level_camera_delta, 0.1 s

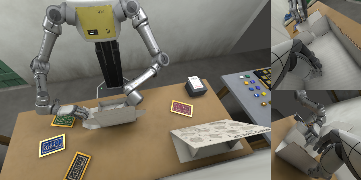R -345 806 323, 56 80 -20, 82 -56 9, 52, tips 13 17 134, 25 84 135, 6 85 135, -11 85 132. L -104 858 355, 1 100 0, 95 -1 33, 1, tips 17 -39 135, 25 -57 136, 7 -55 135, -11 -56 131. Base. Camera 877, 0 83 55, 100 0 0

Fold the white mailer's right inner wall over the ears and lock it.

R500500499500500500501t500500500r500500500 L502517502500500500499t501495499i500501499m500500500r500500500 B500500500
